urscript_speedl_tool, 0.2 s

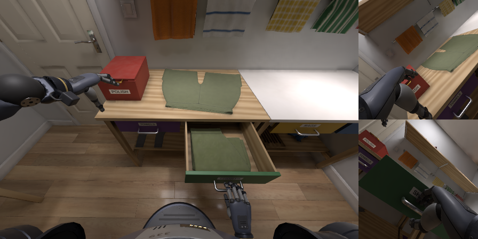R 208 601 119, 1 57 82, 0 -82 57, 45, tips 15 17 125, 21 77 125, 4 77 125, -12 77 122, -28 79 109. L -278 288 386, 14 91 39, -31 42 -85, 96, tips 15 12 123, 21 -106 124, 4 -106 125, -13 -107 122, -28 -104 102. Base. Head 0 48. Camera 633, 0 74 67, 100 0 0

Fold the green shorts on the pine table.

speedl(in_tool([-0.004, 0.007, -0.049, 0.00, 0.00, 0.00]), a=5) # right
rq_move(136) # right
set_thumb([0.000, 0.000, 0.000]) # right
set_index([0.000, 0.000, 0.000]) # right
set_middle([0.000, 0.000, 0.000]) # right
set_ring([0.000, 0.000, 0.000]) # right
set_little([0.000, 0.000, 0.000]) # right
speedl(in_tool([0.000, 0.000, 0.000, 0.00, 0.00, 0.00]), a=5) # left
rq_move(0) # left
set_thumb([0.000, 0.000, 0.000]) # left
set_index([0.000, 0.000, 0.000]) # left
set_middle([0.000, 0.000, 0.000]) # left
set_ring([0.000, 0.000, 0.000]) # left
set_little([0.000, 0.000, 0.000]) # left
set_base([0.000, 0.000, 0.00])
set_head([0.00, 0.00])
